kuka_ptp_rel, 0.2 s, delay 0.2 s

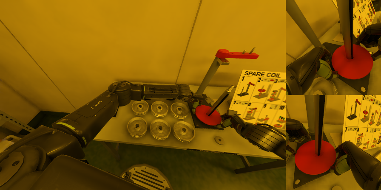R joints 56 75 -75 123 28 -55 102, 481 -300 30, 26 30 -92, 88 -47 10, 25, tips 13 19 124, 15 76 125, 6 43 73, -10 41 65, -22 40 58. L joints 76 1 -90 70 57 -42 56, 538 -194 33, -9 -35 -93, -87 48 -10, 29, tips 15 -16 125, 15 -78 126, 6 -44 75, -10 -40 66, -21 -39 60. Torso joints 286. Base. Head 17 45. Camera 99 21 517, 67 21 -71, 30 -95 0

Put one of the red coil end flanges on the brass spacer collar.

R: PTP_REL {A1 -0.07, A2 0.10, A3 -0.02, A4 -0.07, A5 -0.02, A6 0.21, A7 -0.01}
R: GRIP(23.5)
L: PTP_REL {A1 0.01, A2 -0.05, A3 0.00, A4 -0.06, A5 0.04, A6 -0.01, A7 -0.04}
L: GRIP(25.2)
